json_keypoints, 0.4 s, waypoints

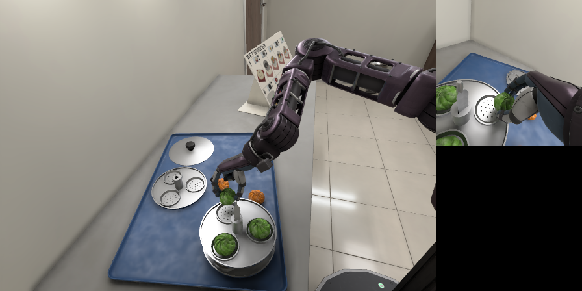R 526 -123 107, 15 29 -95, 94 -35 4, 35, tips 13 15 105, 20 63 106, 6 63 105, -9 35 47, -18 35 43. Base. Camera 486 258 555, 10 -79 -61, -99 -6 -9
{"arm": {"points": [508.9, -157.9, 220.4, 500.4, -113.6, 105.8, 552.3, -133.1, 107.9], "thumb": [12.7, 14.7, 104.5], "index": [20.2, 62.5, 105.5], "middle": [5.7, 63.0, 105.2], "ring": [-8.7, 34.9, 47.2], "little": [-18.3, 35.2, 42.7]}, "base": [0.0, 0.0, 0.000]}

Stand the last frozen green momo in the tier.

{"arm": {"points": [509.2, -134.1, 216.4, 508.1, -91.9, 102.4, 544.9, -105.5, 103.7], "thumb": [13.6, 24.6, 102.5], "index": [19.2, 57.5, 104.5], "middle": [4.7, 57.0, 104.2], "ring": [-8.9, 35.1, 47.1], "little": [-18.0, 35.2, 42.5]}, "base": [0.0, -0.2, 0.000]}
